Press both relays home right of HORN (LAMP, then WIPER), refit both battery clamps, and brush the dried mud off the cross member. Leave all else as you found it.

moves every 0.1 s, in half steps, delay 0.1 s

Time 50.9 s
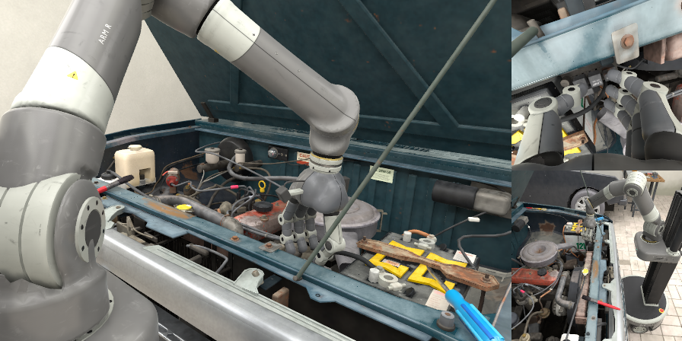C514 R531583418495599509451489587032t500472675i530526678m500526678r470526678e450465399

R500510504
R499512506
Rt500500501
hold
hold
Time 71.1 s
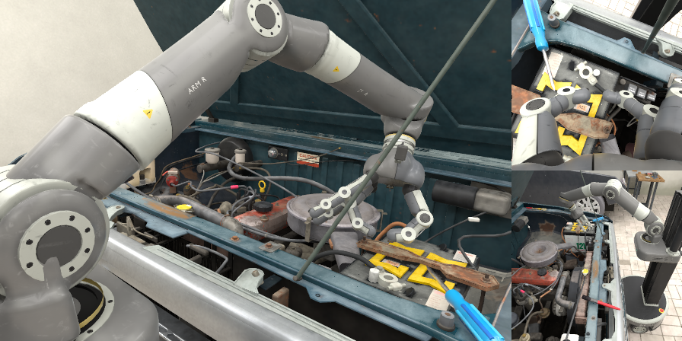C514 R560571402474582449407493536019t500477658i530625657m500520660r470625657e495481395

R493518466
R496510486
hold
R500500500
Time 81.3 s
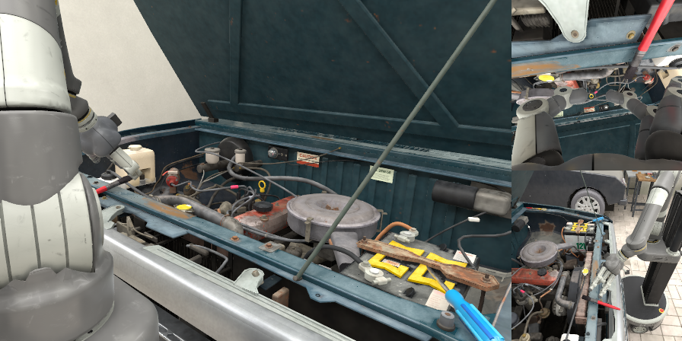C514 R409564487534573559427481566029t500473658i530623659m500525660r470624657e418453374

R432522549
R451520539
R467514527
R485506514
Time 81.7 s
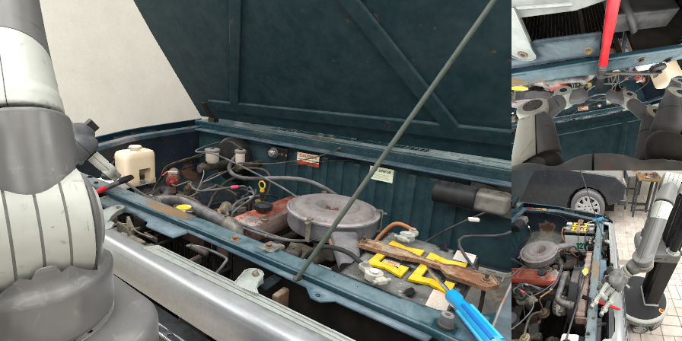C514 R398568495535572560428480566029t500473658i530623659m500525660r470624657e409460383

hold
hold
hold
hold
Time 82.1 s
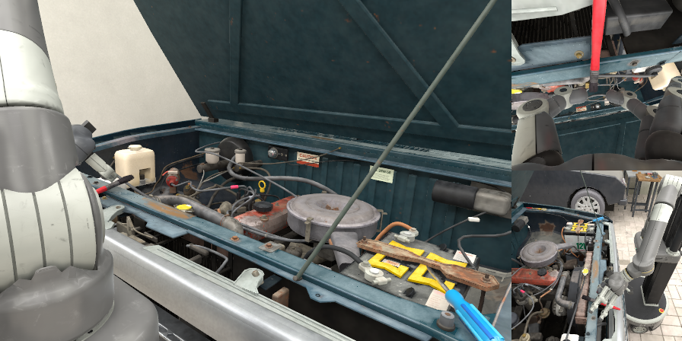C514 R397568496534572560428480566029t500473658i530623659m500525660r470624657e409460383

hold
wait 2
R504510507
R509520511498502501500t500501500m500499499
R511526514498504501500m500499500
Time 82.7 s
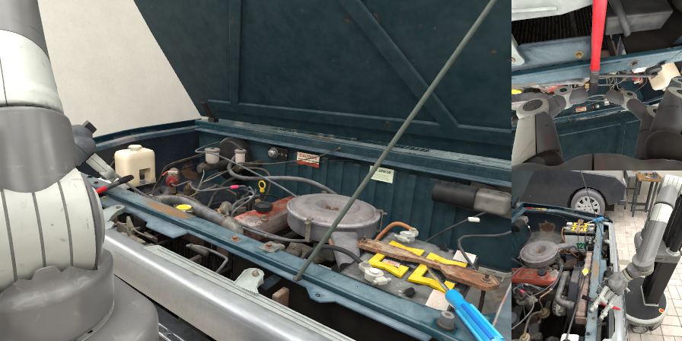C514 R397570497534572560428480566029t500473658i530623659m500525660r470624657e409461385

R510526513500504500500m500499500
R505522509
R502520503
R502516499
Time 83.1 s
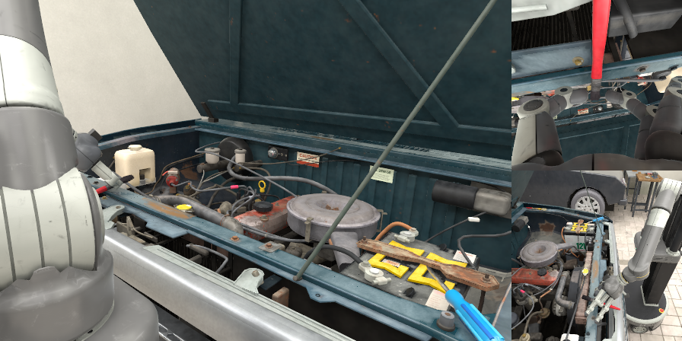C514 R399575500536573559429480568027t500474657i530623659m500524660r470624657e407464388

R501516497
R500510500
hold
hold
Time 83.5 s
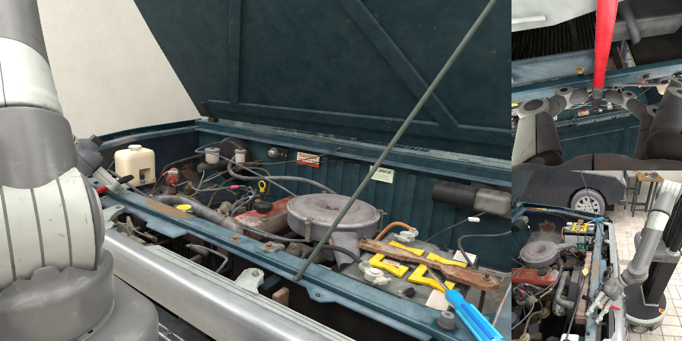C514 R399578500536573559429480568027t500474657i530623659m500524660r470624657e406465389

Rt500503500m500496500
Rt500504500m500495500
Rm500495500
Rt500504500m500495500
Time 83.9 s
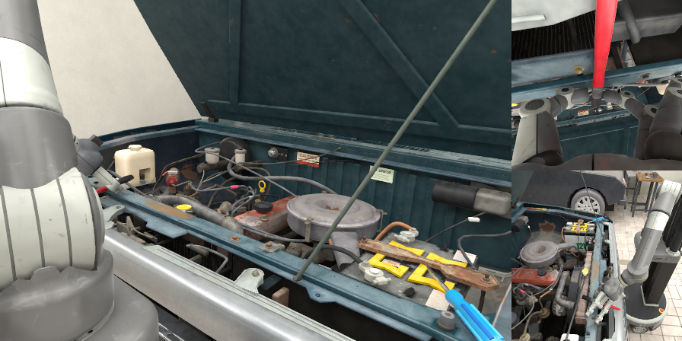C514 R399578500536573559429480568020t500477658i530623659m500520660r470624657e406465389

Rm500495500
Rt500503500m500495500
Rt500503500m500495500
Rt500504500m500495500
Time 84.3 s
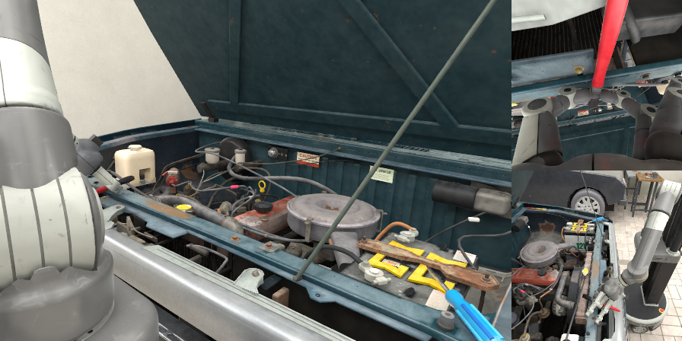C514 R399578500536573559429480568012t500480658i530623659m500515660r470624657e406465389

Rt500499500m500499500
Rt500504497i500500499m500492495r500497502
Rt500509494i500497503m500484489r500494505
Rt500513492i500493506m500479486r500493506
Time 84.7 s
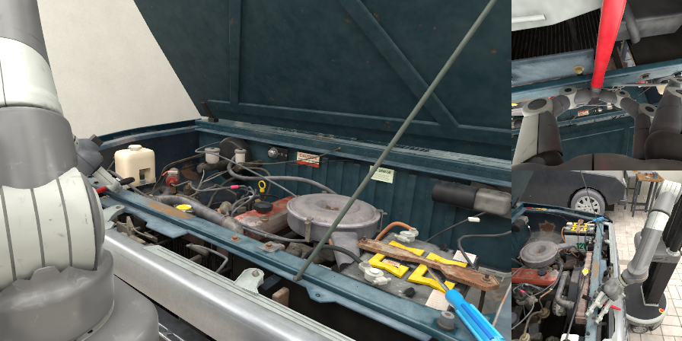C514 R399578500536573559429480568011t500480658i530620661m500514660r470621660e406465389

Ri500492506r500492506
Rt500515492i500492506m500478487r500492506
R500496500i500493505r500492506
R500492500i500493505r500492505
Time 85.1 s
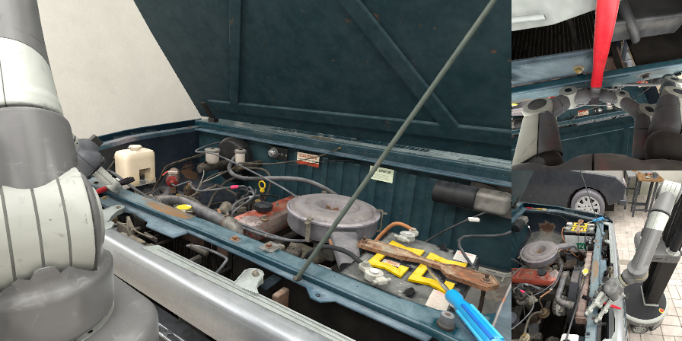C514 R399577500536573559429480568011t500480659i530611668m500514661r470612667e406465389

R500484500m500478486r500492505
R500480500i500497502r500492505
R500480500i500500499r500492505
R502482499
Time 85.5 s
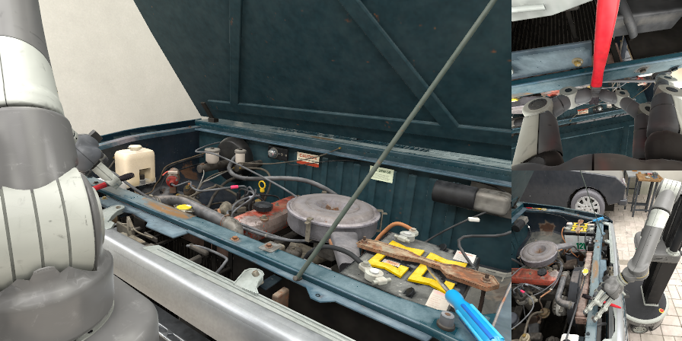C514 R399573500535573559429480568011t500480659i530606671m500514661r470601674e408464387

R502488499i500499501
Ri500493504
Ri500493504
Ri500501499
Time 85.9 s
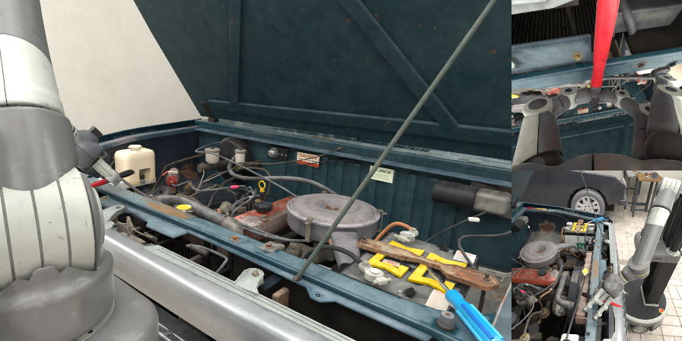C514 R399572500536573559429480568011t500480659i530599675m500514661r470599675e408463387

hold
hold
hold
hold
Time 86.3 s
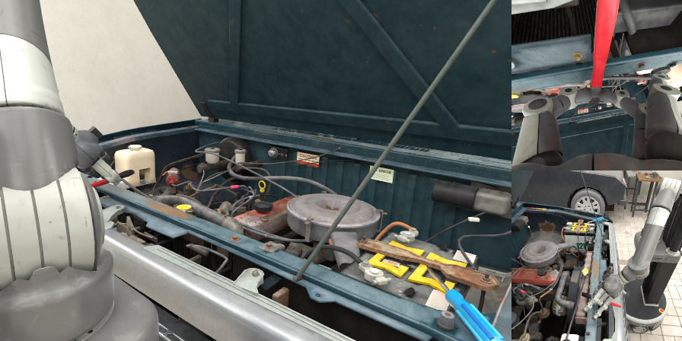C514 R399572500536573559429480568011t500480659i530603674m500514661r470599675e408463387

R507490493487500510500
R513480487477500519500
R519474486473498521500
R517478485473498524500
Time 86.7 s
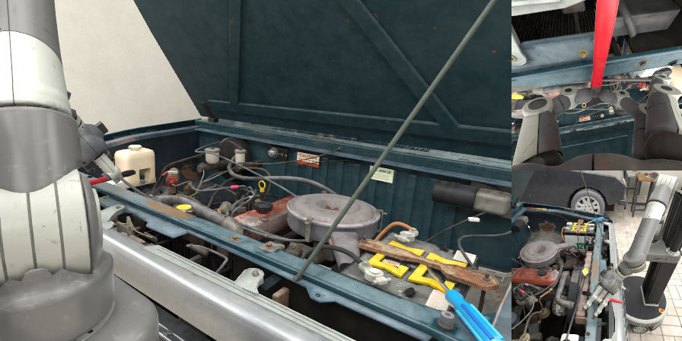C514 R402569497527583549431482570011t500480659i530603673m500514661r470599675e418460387

R515482486473498524500
R518486487473498524500
R517490485473498524500
R515492486473498524500
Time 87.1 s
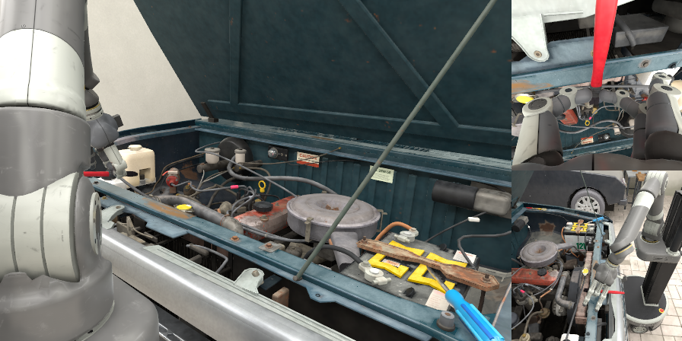C514 R405567493511594531433484572011t500480659i530603673m500514661r470599675e429458389

R516494488471498525500
R516496488471498525500
R518496487473498524500
R517496485471498522500
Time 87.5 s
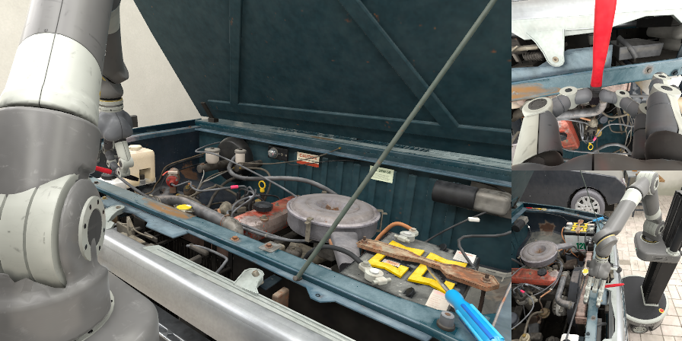C514 R408566490494599511434488574011t500480659i530603673m500514661r470599675e438461394

R517496485471500522500
R516498488473500524500
R515498486471498525500
R517498485471498525500
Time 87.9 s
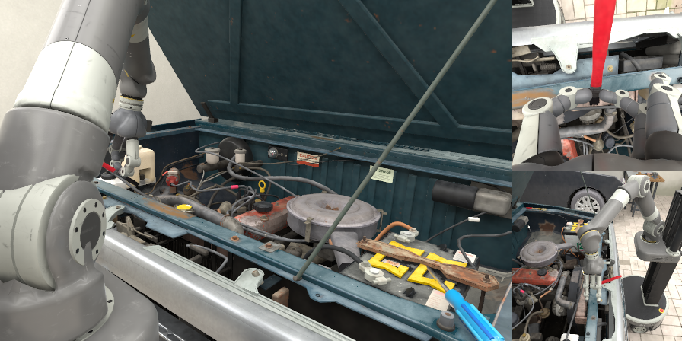C514 R411565486477597490434492575011t500480659i530603673m500514661r470599675e446466402

R518498487473498524500
R515498486471498522500
R515498486471500522500
R515500486471500522500
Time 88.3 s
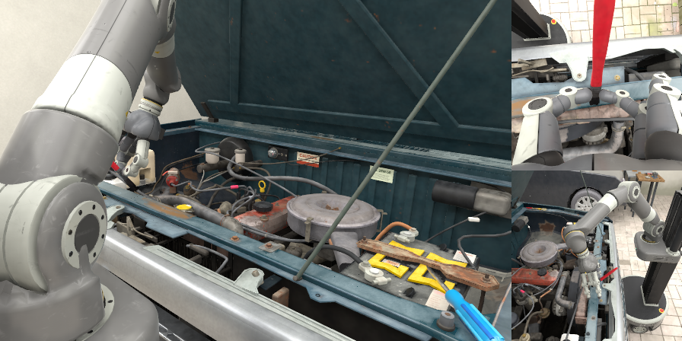C514 R414564483462587470434497575011t500480659i530603673m500514661r470599675e453475410

R517500485473498524500
R515500486474498523500
R509500492482500513500
R503500498
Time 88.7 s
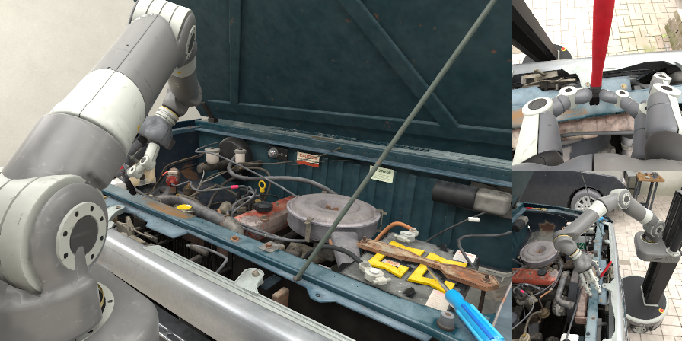C514 R417564480450574456434500575011t500480659i530603673m500514661r470599675e459484416

hold
hold
hold
hold
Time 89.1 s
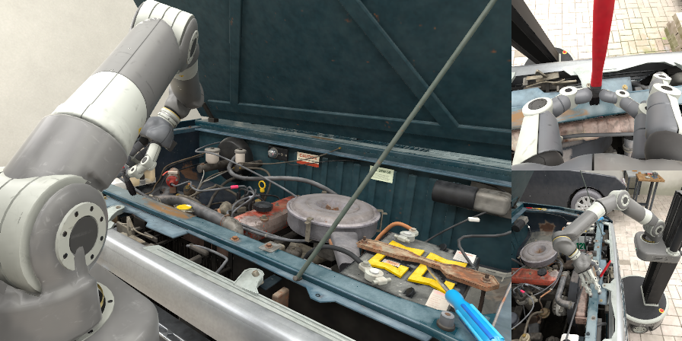C514 R416564480450574455434501575011t500480659i530603673m500514661r470599675e459484416

hold
R504512495e496498500
R510522489499498503500
R515520486
R522514482
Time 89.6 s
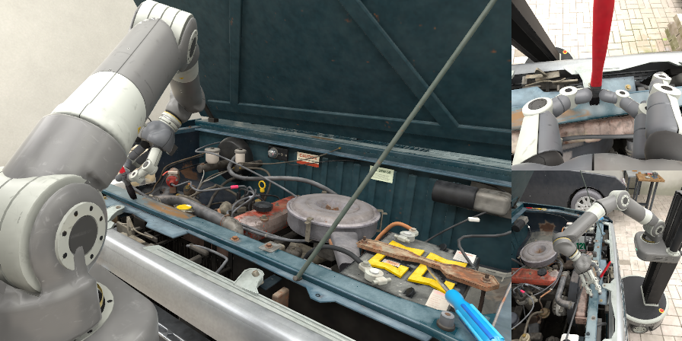C514 R418567478449573455433500575011t500480659i530603673m500514661r470599675e460484416

R534508472
R548506459
R556500454
R559500452
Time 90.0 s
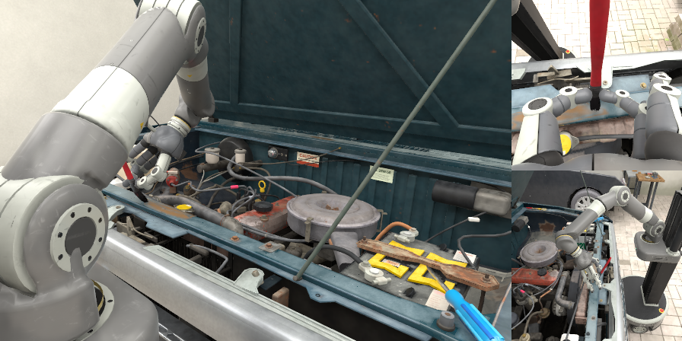C514 R428568470449573455434500575011t500480659i530603673m500514661r470599675e465478410

R560500449
R560500449
R561500451
R561502451
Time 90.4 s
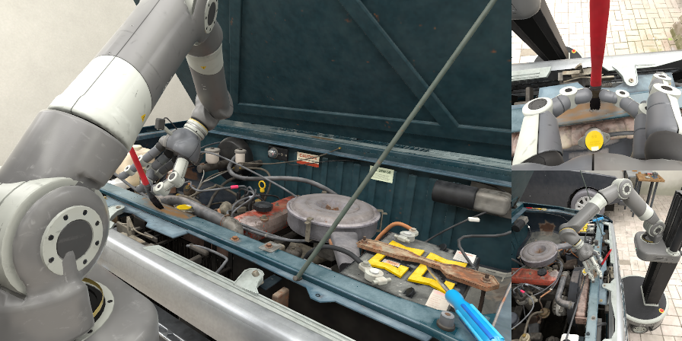C514 R443568457449573455434499575011t500480659i530603673m500514661r470599675e470472402

R561502451
R563502449
R563502449
R561502451
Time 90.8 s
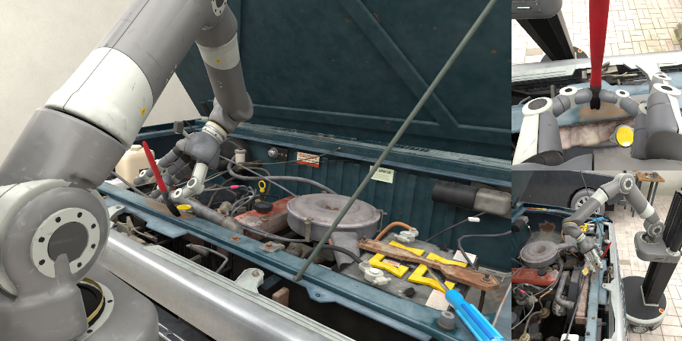C514 R454568447449573456434499575011t500480659i530603673m500514661r470599675e474467394

R559502452
R551502461e506490482
R529502494
R503504528
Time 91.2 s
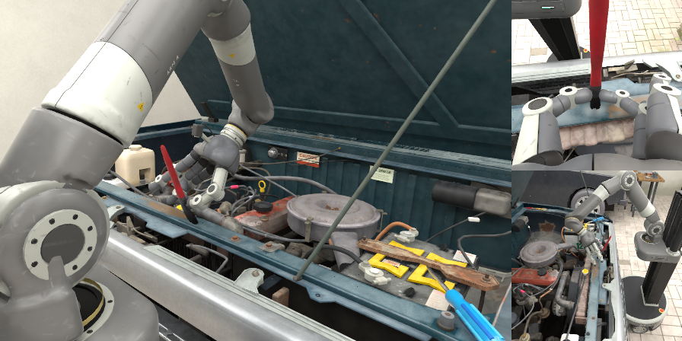C514 R464569441449573455434499575011t500480659i530603673m500514661r470599675e476465390

R474504546
R451502549
R442500547
R442500547
